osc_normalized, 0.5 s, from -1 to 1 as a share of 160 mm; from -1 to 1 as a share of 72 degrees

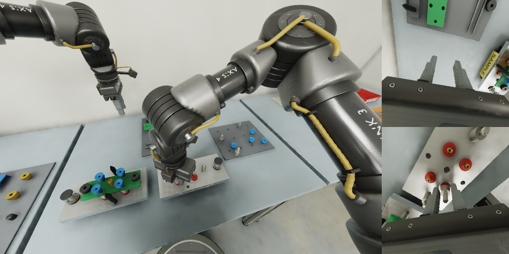R 324 51 933, 0 0 -100, -38 -92 0, 24. L 570 300 1043, 0 0 -100, -96 -29 0, 36. Base. Head 1 43. Camera 133 2 1352, 73 1 -68, 2 -100 0

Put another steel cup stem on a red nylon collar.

[0.016, -0.027, 0.302, 0.000, 0.000, 0.000, 0.57, 0.000, 0.000, 0.000, 0.000, 0.000, 0.000, 0.35, 0.000, 0.000, 0.000, 0.000, 0.000]
